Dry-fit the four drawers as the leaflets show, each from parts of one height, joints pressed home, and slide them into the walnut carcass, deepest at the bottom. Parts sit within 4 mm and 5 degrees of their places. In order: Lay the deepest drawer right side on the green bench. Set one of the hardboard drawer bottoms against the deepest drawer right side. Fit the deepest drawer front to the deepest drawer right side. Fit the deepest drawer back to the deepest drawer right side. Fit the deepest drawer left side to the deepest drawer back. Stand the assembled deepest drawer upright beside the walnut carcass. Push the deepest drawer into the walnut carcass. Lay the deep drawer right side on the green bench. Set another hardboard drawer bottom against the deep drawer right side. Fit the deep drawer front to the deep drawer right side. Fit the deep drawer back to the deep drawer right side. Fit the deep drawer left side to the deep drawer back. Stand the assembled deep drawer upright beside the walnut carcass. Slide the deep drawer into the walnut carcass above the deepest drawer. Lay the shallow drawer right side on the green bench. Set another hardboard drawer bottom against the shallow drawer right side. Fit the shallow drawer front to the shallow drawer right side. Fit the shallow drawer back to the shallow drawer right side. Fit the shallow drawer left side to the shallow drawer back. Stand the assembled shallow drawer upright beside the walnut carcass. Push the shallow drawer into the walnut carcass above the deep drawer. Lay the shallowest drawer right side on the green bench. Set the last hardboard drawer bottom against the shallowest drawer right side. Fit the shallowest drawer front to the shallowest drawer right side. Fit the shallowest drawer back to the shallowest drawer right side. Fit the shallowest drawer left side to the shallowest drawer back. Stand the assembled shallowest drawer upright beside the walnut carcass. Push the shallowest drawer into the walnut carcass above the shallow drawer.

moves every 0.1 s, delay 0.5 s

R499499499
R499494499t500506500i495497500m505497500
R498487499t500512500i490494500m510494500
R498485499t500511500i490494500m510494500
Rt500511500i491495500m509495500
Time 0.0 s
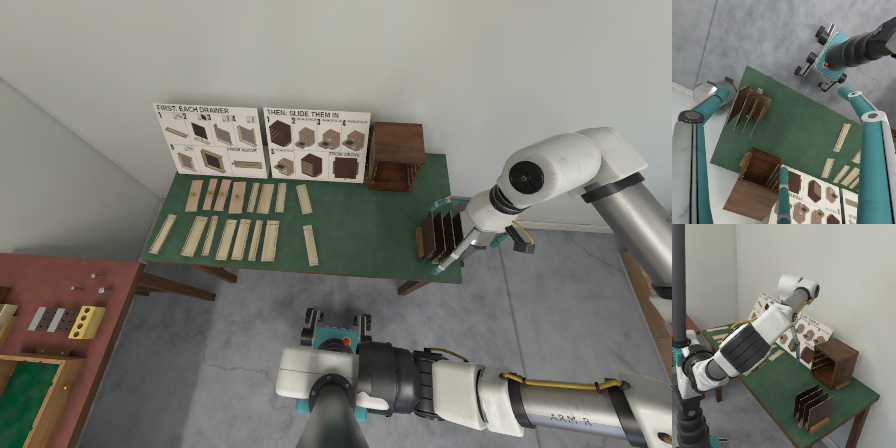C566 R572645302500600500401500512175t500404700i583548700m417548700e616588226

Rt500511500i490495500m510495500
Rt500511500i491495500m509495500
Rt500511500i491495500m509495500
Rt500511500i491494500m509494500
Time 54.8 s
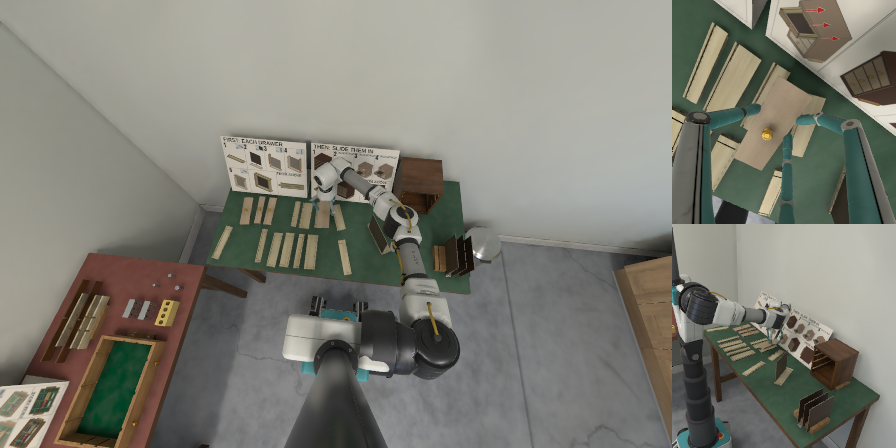C567 R488779392500600500600500497049t500454699i515517697m483517697e554688331

hold
hold
hold
hold
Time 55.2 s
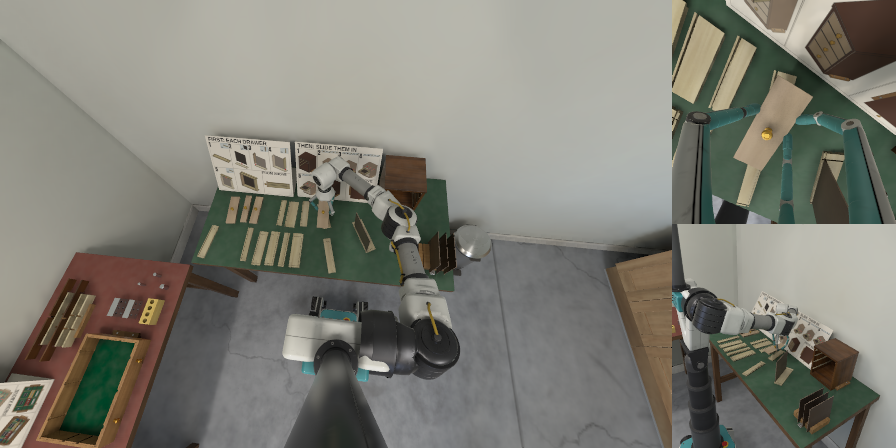C567 R485779392499600500600501497049t500454699i516517697m483517697e547688332

Ri495480496m505484497
hold
hold
hold
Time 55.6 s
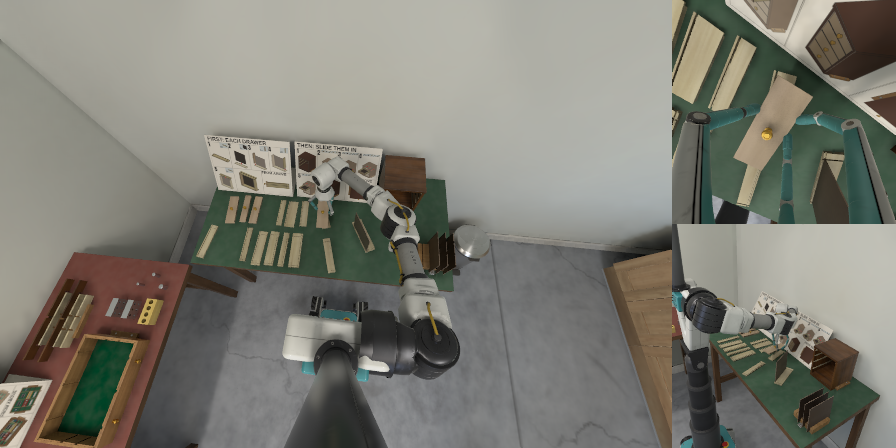C567 R487780392500600500600500497049t500454699i516517697m483517697e551688332

R503498487503492504500
R508497474507483508500t500539491i483473490m516477491
R516496457511475513500t500546487i475469485m524472486
R520495444512472517500t500547487i474468484m524472486
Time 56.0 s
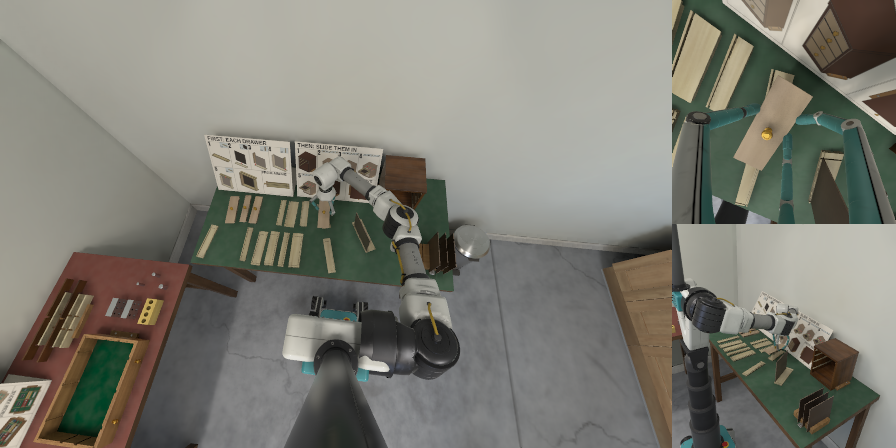C567 R488779392500600500600500497049t500454699i516517697m483517697e552688332

R522494437512473520500t500544488i476468485m522472487
R522494435511477521500i483468487m516472489
R522494435510482521500
R522494435509486520500t500545488i485468488m514472490
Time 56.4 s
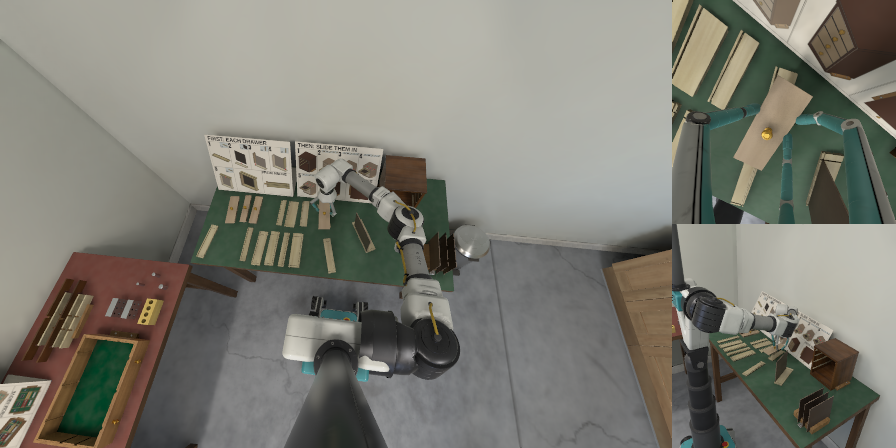C567 R490779387495600505600505508048t500454699i515517697m484517697e568691329

R523494436508490520500
R524494436508492520500i486468488m513472490
R526494437509496520500
R528494438510499519500i487467489m512472491
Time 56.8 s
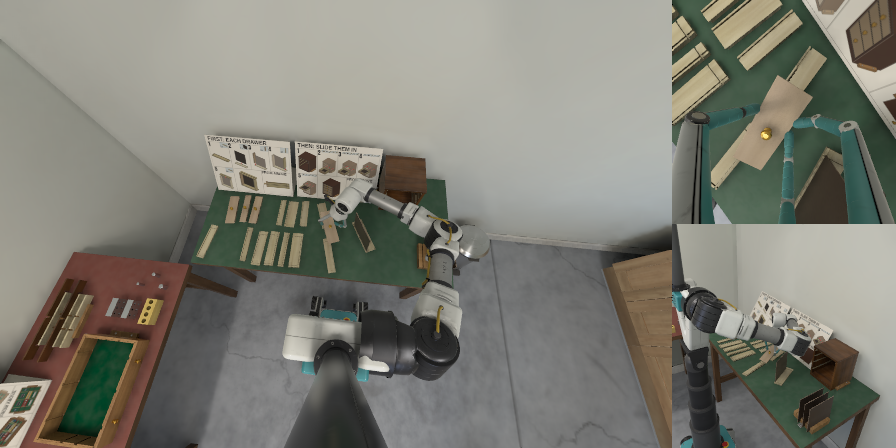C567 R495777368470594514589523539043t500454699i509516695m489516695e598696314

R531494439511502519500
R533494442512505518500i488467489m510471491
R539493447516509516500
R542491454519512514500
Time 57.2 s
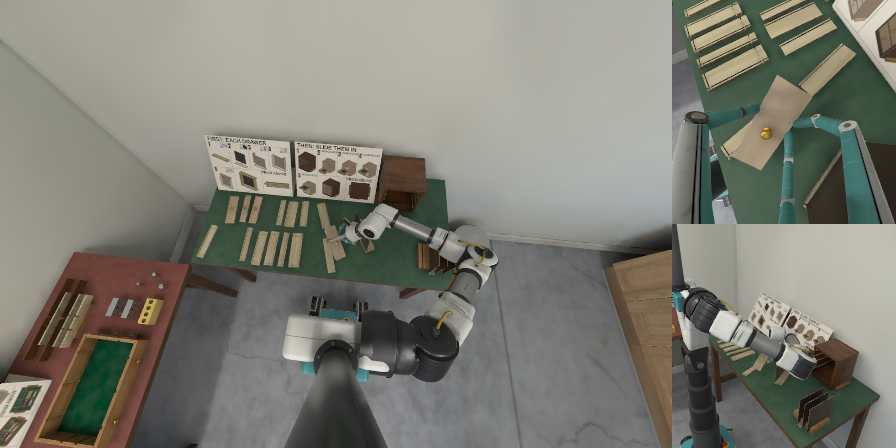C567 R501775348447583519577537552043t500453699i510516695m489515695e620698291

R536491467518512510500i490467489m509471492
R525492479516509506500
R517494489513508503500i491466490m508471492
R515495494512507501500
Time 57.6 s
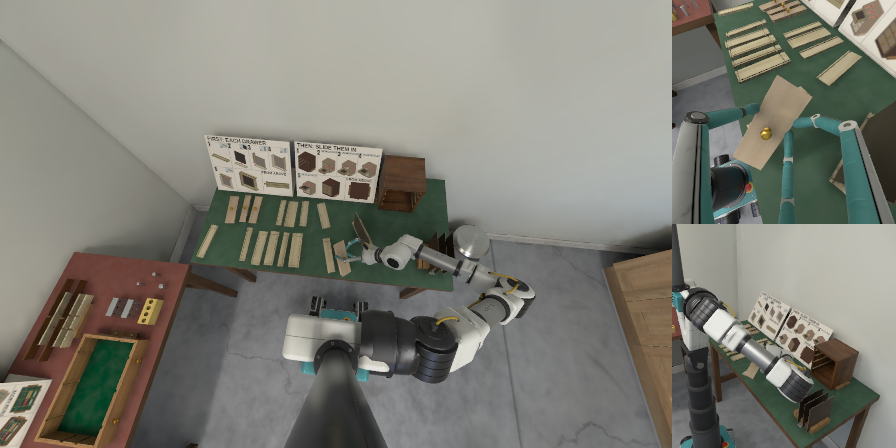C566 R511772329432566531569546556043t500453699i509515695m489515695e636692264

R516496496512508501500
R522495501517510500500i492467490m507471492
R531494508524513498500
R537493515530516496500i493467491m506470492
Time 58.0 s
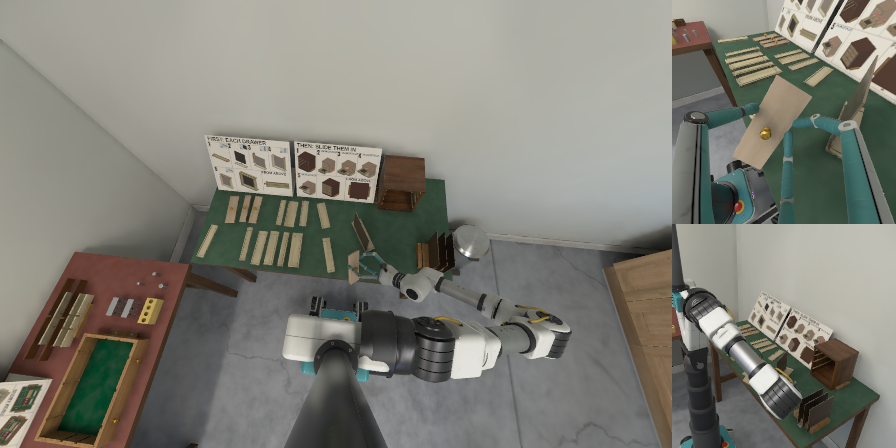C566 R524769321430550552572542556043t500453699i509515695m489515695e640687245

R540494521533518494500
R537496528532518493500e487531488
R533498535529517492500
R523500537522513494500
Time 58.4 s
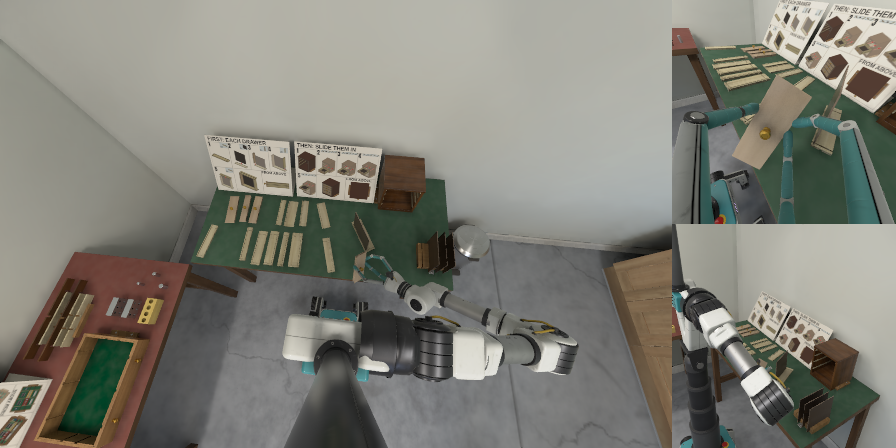C566 R531767322436540566577534554043t500452699i509515695m488514695e640686238

R511503535513508496500
R503503526
R499502515
hold
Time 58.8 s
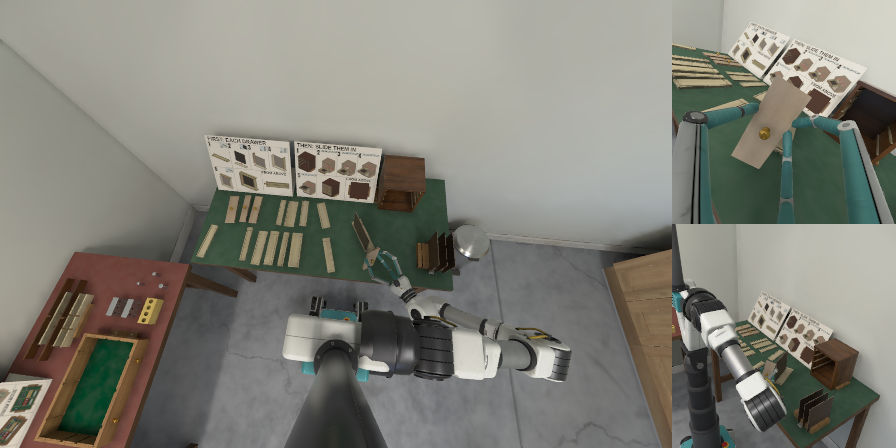C566 R546764331453515587588509546043t500452699i509514695m488513696e636695235

hold
R499499499
hold
hold
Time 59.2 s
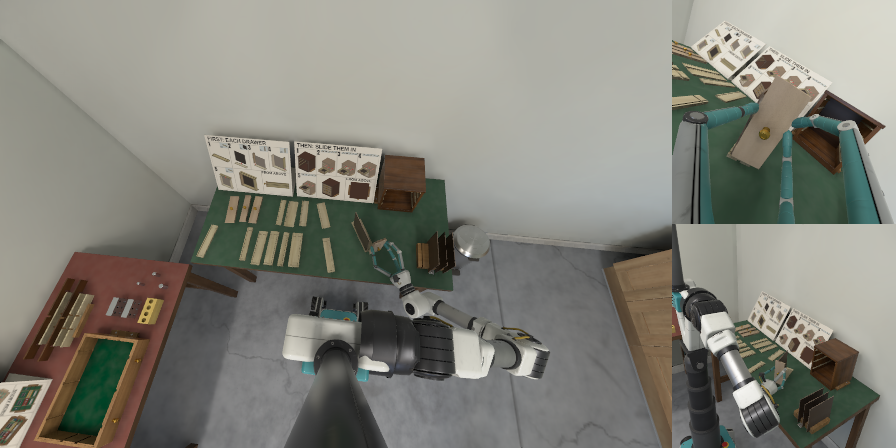C566 R551764342461503592592499539043t500452699i509514695m488513696e632703236

hold
R500499499
hold
Ri495468492m508471492
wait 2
R492498497501500499500
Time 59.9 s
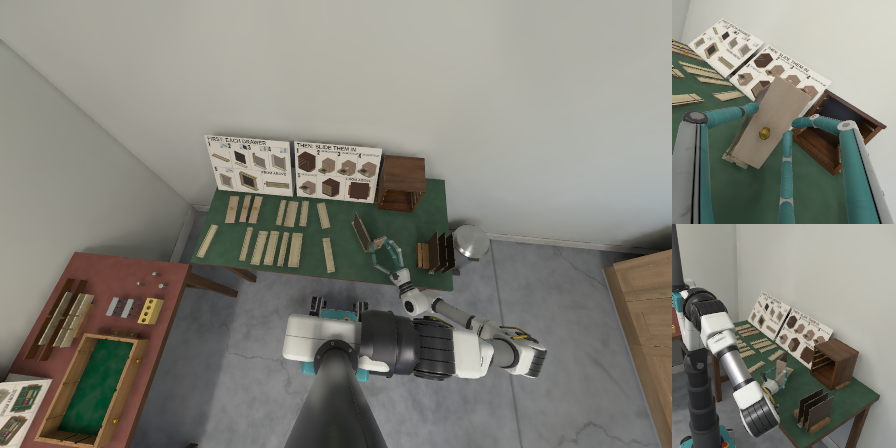C566 R551764343461503592592499539043t500452699i509514695m488513696e632703236

R486497496501499498500
R483497496
R485498499
R490500501
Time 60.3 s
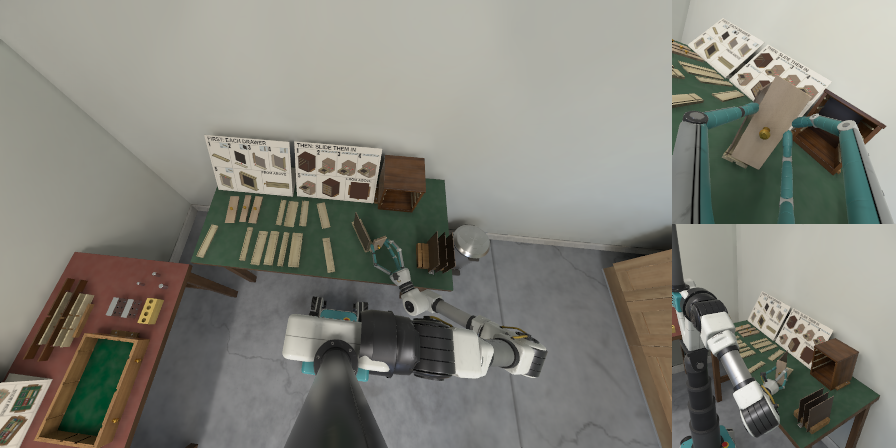C566 R551765343461503592592499539043t500452699i509514696m488514696e633703236

R494502503
R496504503
R497506502
R498507501500500499500
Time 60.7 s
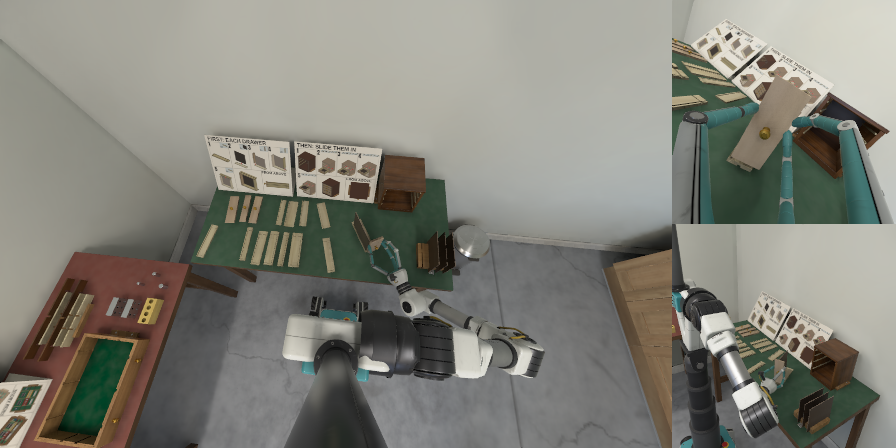C566 R547764342461503592592497539043t500452699i509514696m488513696e631705236

R498507501
R498505501
hold
hold
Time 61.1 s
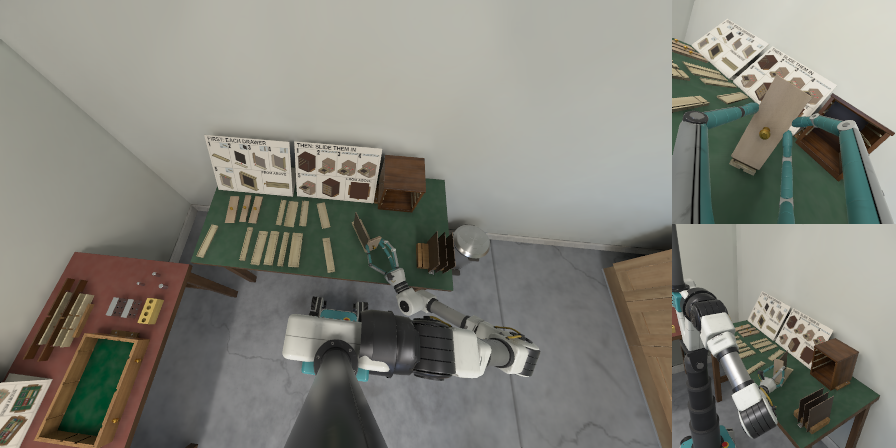C566 R545766343461503592592497539043t500452699i509514696m488513696e630707236

hold
hold
hold
R499501499
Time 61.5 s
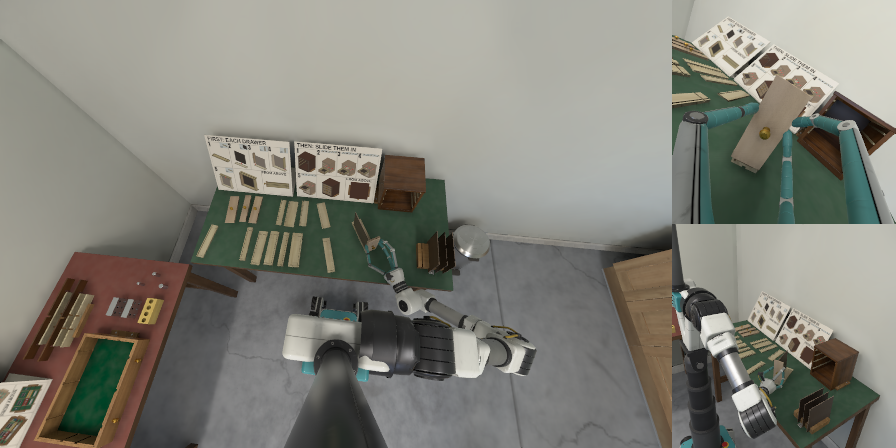C566 R545768344461503592592496539043t500452699i510514696m488513696e629709237

R499503499501500501500
R499505500
R499505500501500501500
R499505501
R498504501
R498504501
R498503501
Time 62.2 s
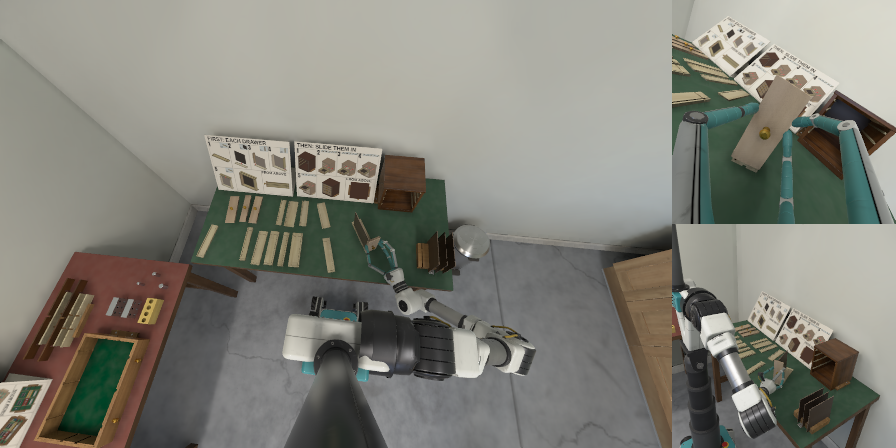C566 R545769344461503592592497539043t500452699i510514696m488514696e629710237

R498504501
R498504501
R498505501
R499507501499500499500
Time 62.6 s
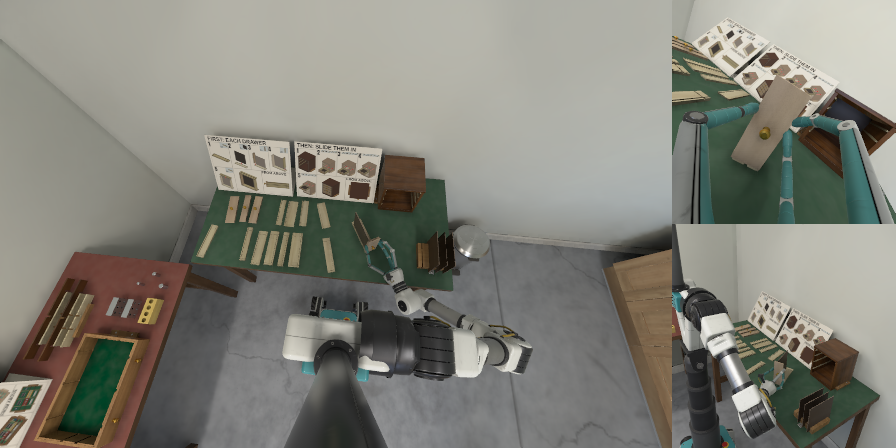C566 R545770344461502592592497539043t500452699i510514696m488513696e628711238

R499508500
R499509500
R498511500t500548487i491469490m505471492
R498513500
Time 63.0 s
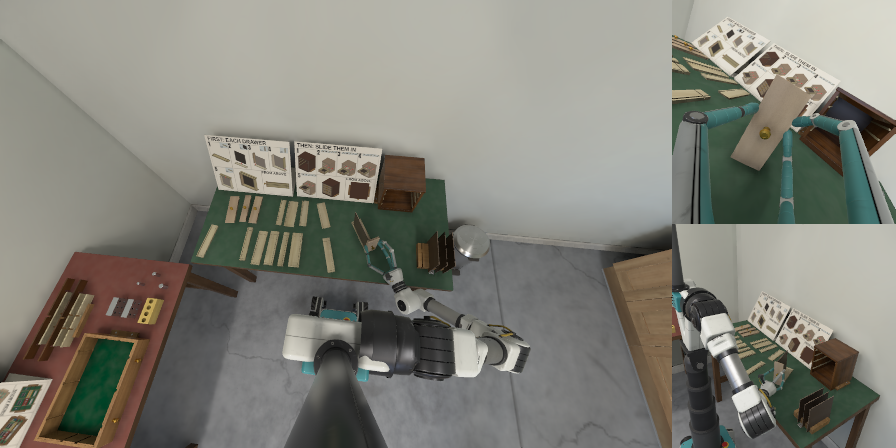C566 R545772345461502592592498539043t500452699i510514696m489513696e627712238

R498514500t500548489i472478484m522480487
R498515500
R499514500
R501513499t500545489i481473487m514477490
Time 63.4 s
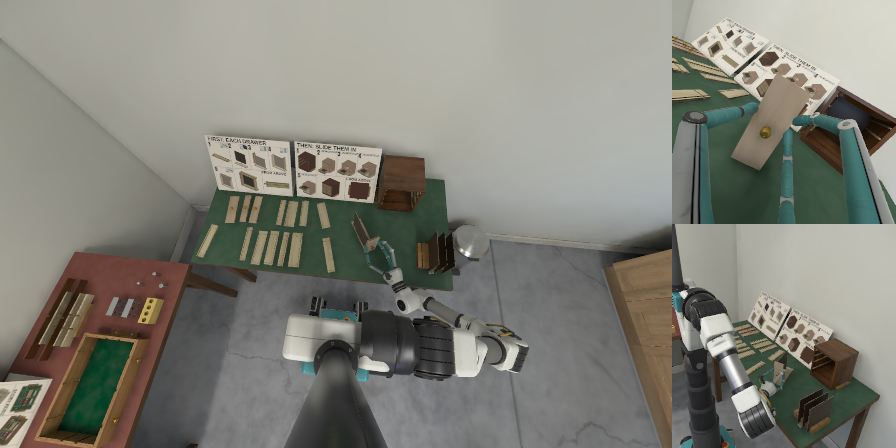C566 R545772346461501592592498539043t500451699i512513696m490513695e627712239

R501514499i478475487
R501514499
R501512499i477475486
hold
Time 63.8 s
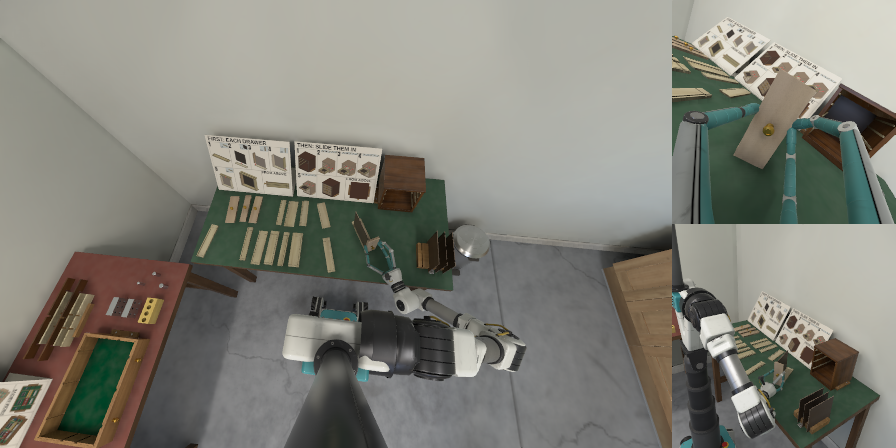C566 R545775346460501592592499540040t500454699i507516694m499516692e626714239

hold
R500500501500500500500
hold
hold
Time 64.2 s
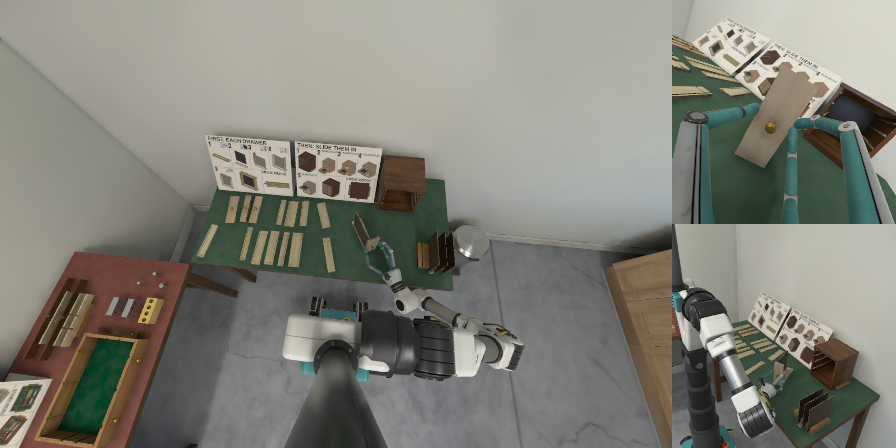C566 R545776346460501592592499540041t500454699i508516695m501516692e626715240

hold
hold
R499499500500500500500
hold
Ri478475486m510477491
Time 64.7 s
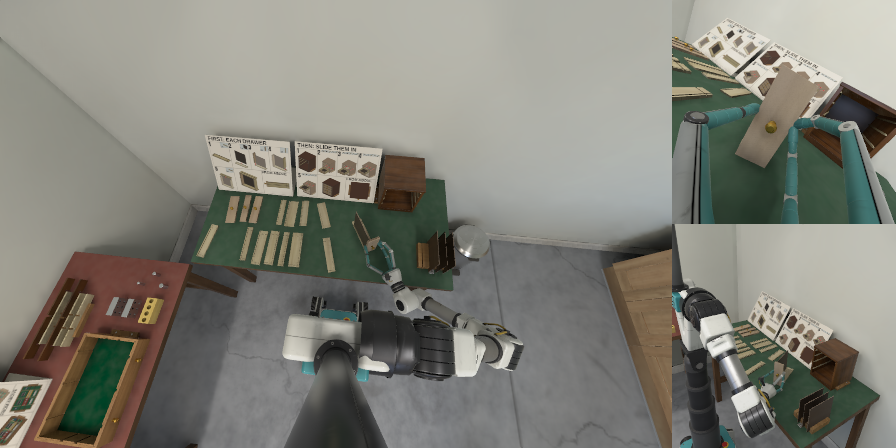C566 R545775346460500592592500540041t500454699i508516695m501516692e626715240

hold
R499499500i479475486
Rm510477491
Rm509477491
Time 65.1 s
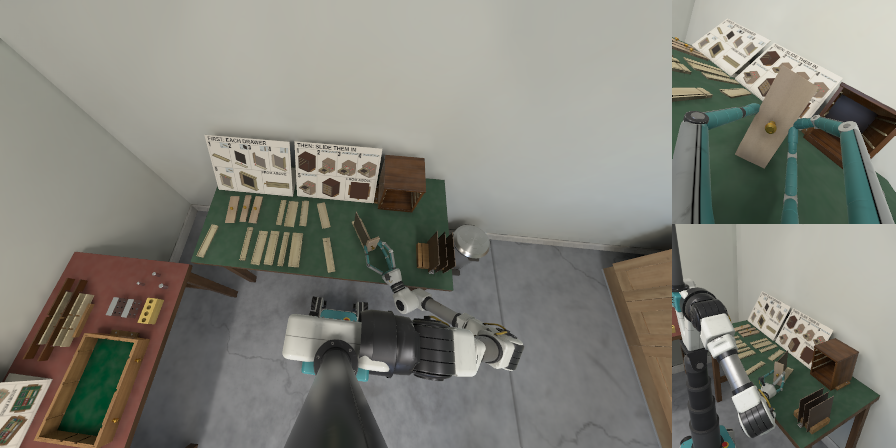C566 R544775345460500592592500540041t500454698i508516695m500516692e625714239

Ri480475486
R499501499t500534493i485483491m506483494
R500506499499500498500t500512499i497493498m500494499
R502511498498501496500t500499500i504500500m496500500
R502511498t500499500i504500500m495501500
Rt500499500i503500501
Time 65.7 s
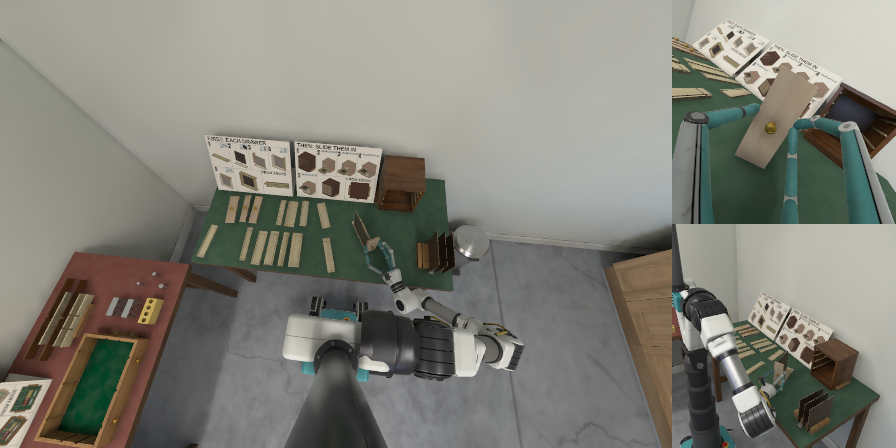C566 R544775345460500592592500540041t500454698i507516694m500516691e625714239

Rt500499500i502501501m497501501
Rt500496500i507502501m492502502
Rt500489500i521506503m476506506
Rt500489500i527508503m468508506
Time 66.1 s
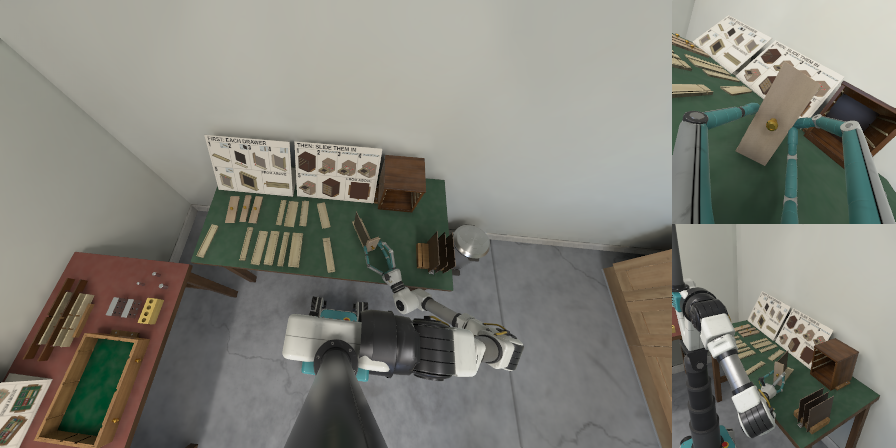C566 R545778345461503592592498540045t500451699i511517695m496517691e625715239

Rt500495501i521505503m474506505
Rt500502501m486502502
Rt500504501
Rt500504500i502500500
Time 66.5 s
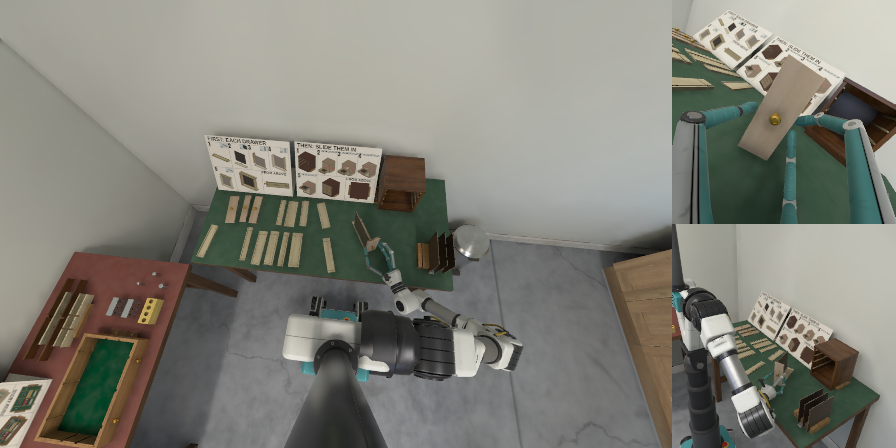C566 R545779345461503592592497539061t500445699i522520697m484520695e625715239

Rt500504500i501500500
Rt500504500
Rt500505500
Rt500505500
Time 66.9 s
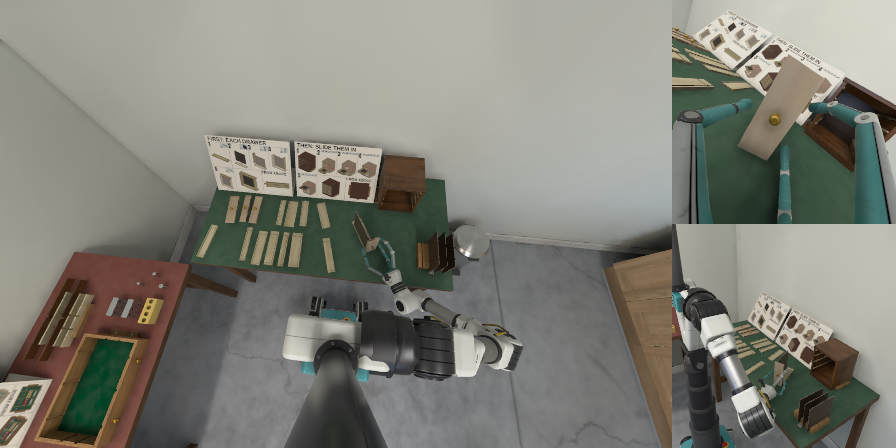C566 R545779345461503592592497539091t500443700i543525700m458525699e625715239

hold
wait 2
R500497498
R502487491501500501500
R503475483501499502500
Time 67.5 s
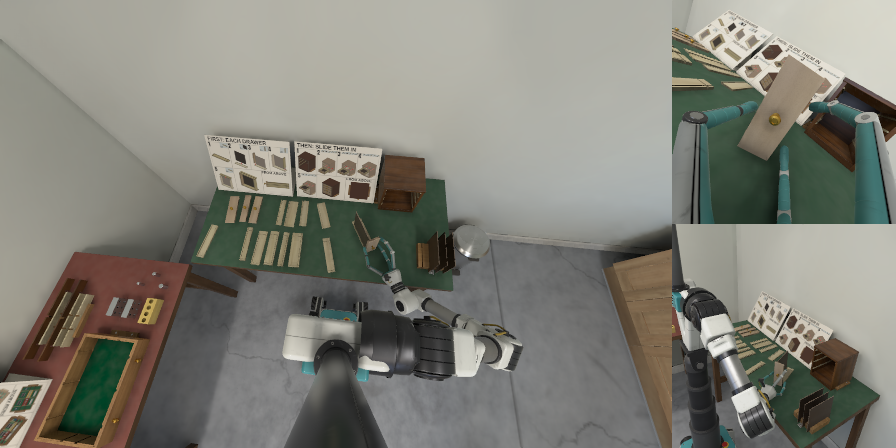C566 R545779345461503592592497539087t500450700i543525700m458525699e625715239

R501466471497495503500
R496462464491490503500
R485457466485485503500
R475451473481481502500
R466448480479479501500
R461448484478479499500
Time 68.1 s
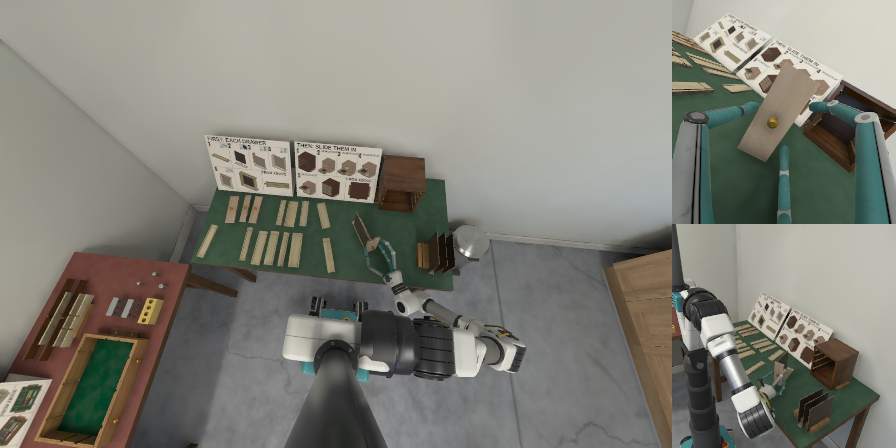C566 R546774342460502592592499540087t500450700i543525700m458525699e629710236

R456452492477481496500
R453458499477482494500
R456471508481486494500e498510512
R462484514485491494500
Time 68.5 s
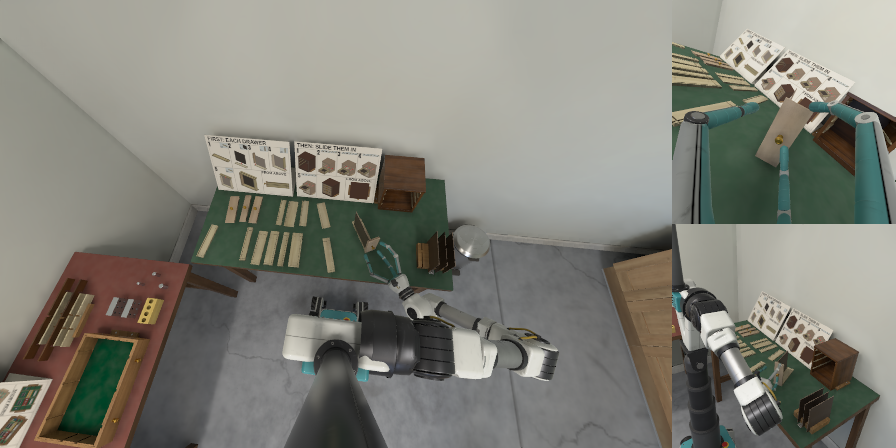C566 R540760331445516582584510554086t500450700i543525700m458525699e639689237

R466494517487494494500
R469498522488496494500
R470505533486497492500
R469514543485499490500
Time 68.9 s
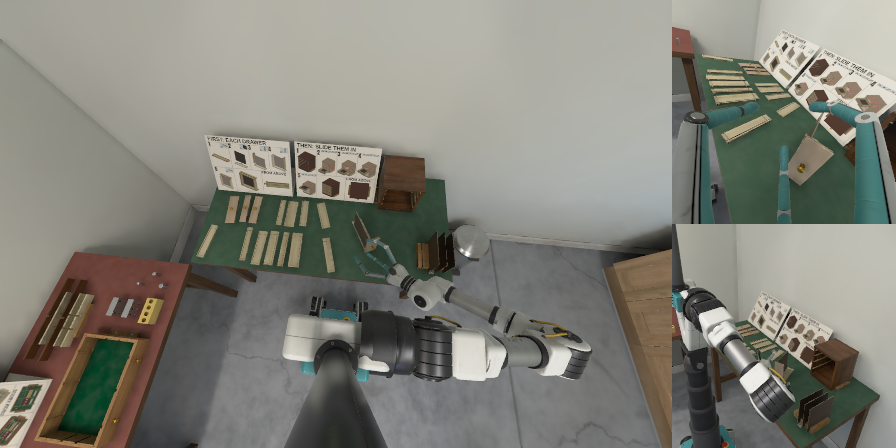C566 R525746328430538561571523567087t500450700i543525700m458525699e642681241

R470521550484501488500
R472525552483503486500
R474527552483505485500
R476529552484507484500
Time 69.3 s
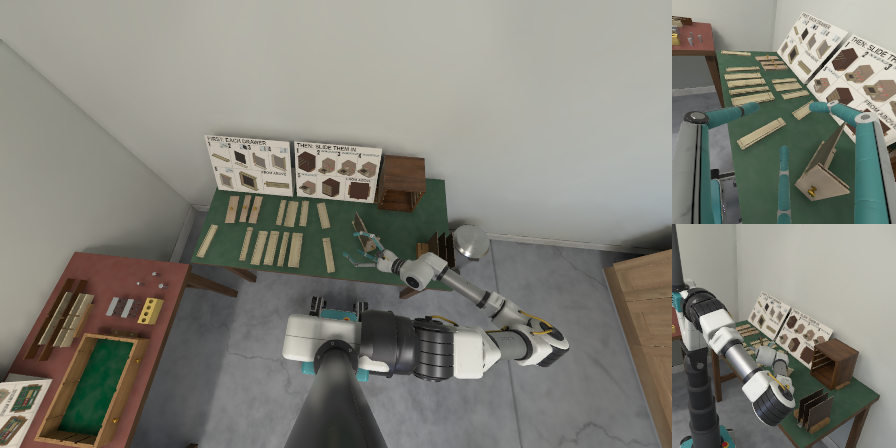C566 R514745334429551549568529568087t500450700i543525700m458525699e635698249

R478531552484508483500e448508572
R479532552485510482500
R480532553484512482500
R479533552484515481500
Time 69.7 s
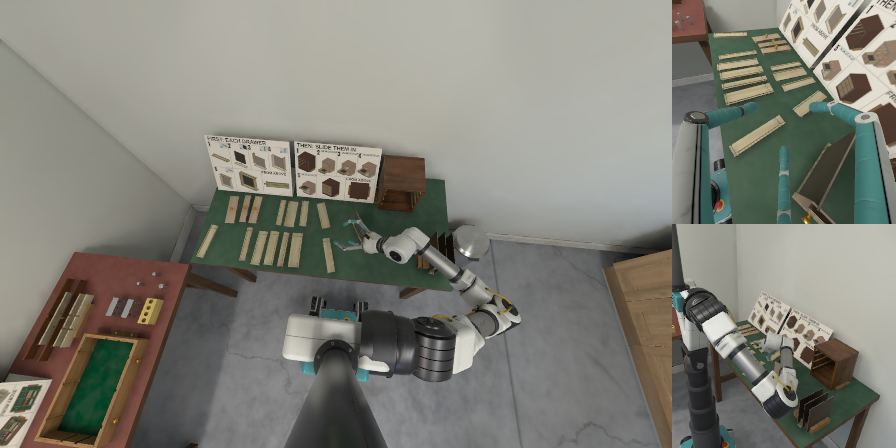C566 R506754349437568538572532561087t500450700i543525700m457525699e619715272

R480533552483518481500
R480533551483522481500
R482530548483525482500
R484527543484526483500
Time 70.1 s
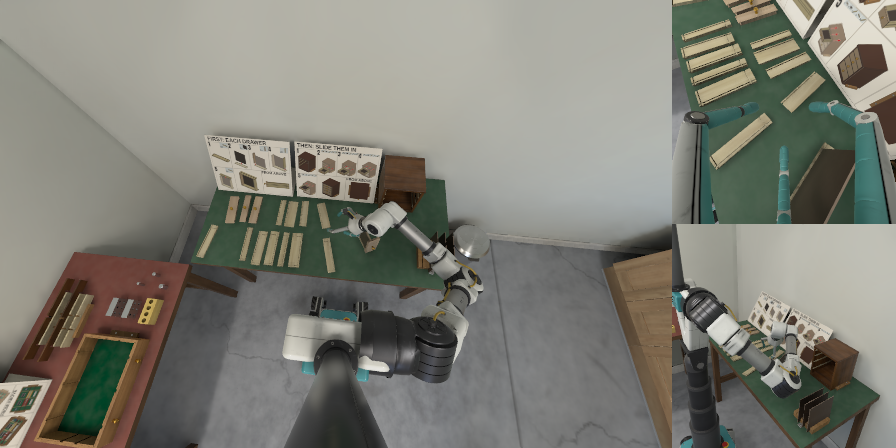C566 R500766366455585529583528548087t500450700i543525700m457525699e600717296

R487522535486525486500
R490517526488523489500
R494511515492517492500
hold
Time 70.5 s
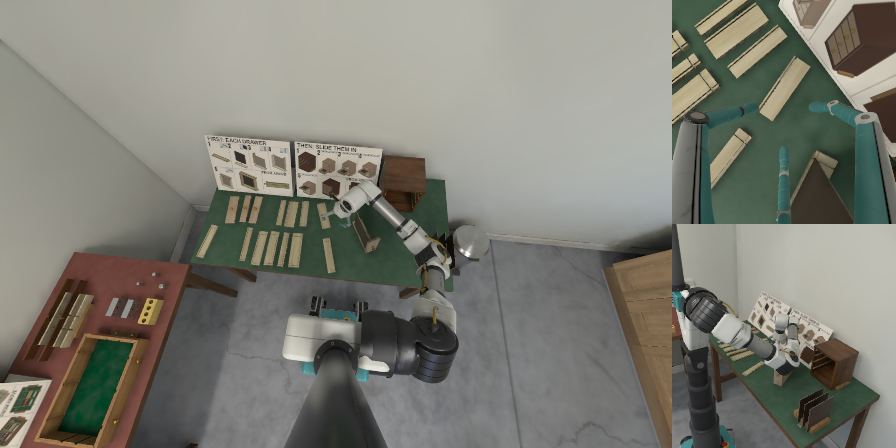C567 R495779384479596516596516524087t500450700i543525700m458525699e574713315

R500501501
hold
hold
hold
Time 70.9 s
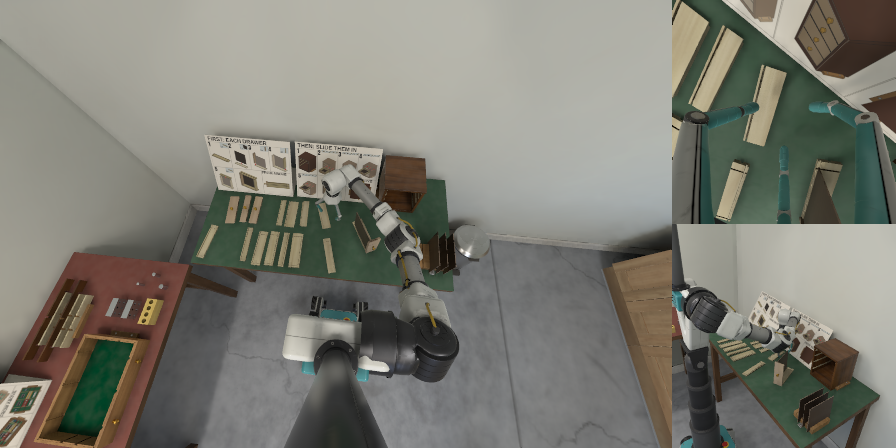C567 R493787394497600502600503495087t500450700i543525700m458525699e550703325

B500502500
B500510500
B500524500
B500539501
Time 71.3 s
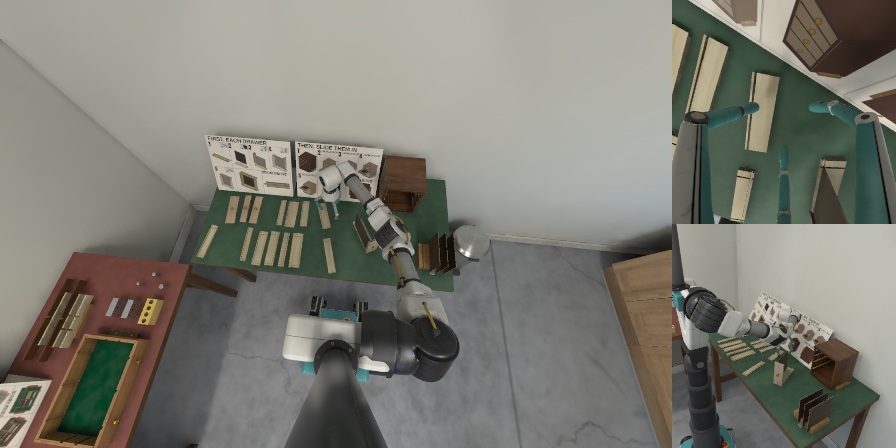C567 R493788395500600500599500489087t500450700i543525700m458525699e549702325

B500550501
B500558502
B500561502
B500558501
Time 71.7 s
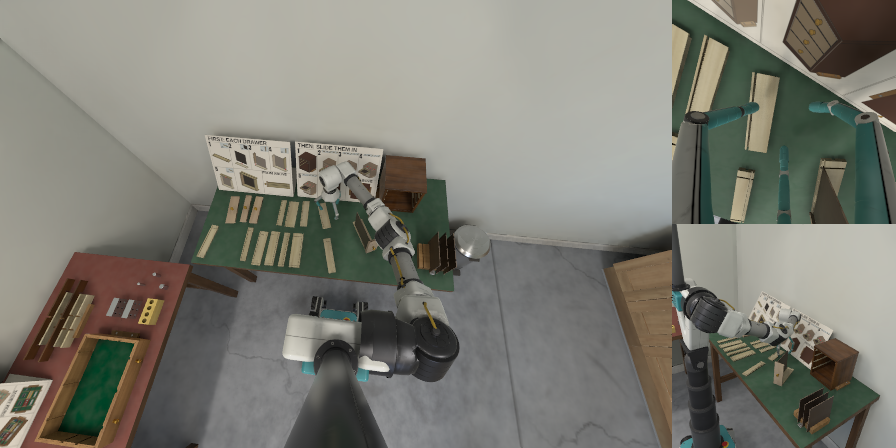C567 R491788395500600500599500489087t500450700i543525700m458525699e543702326

B500552501
B500543501
B500531501
B500516501
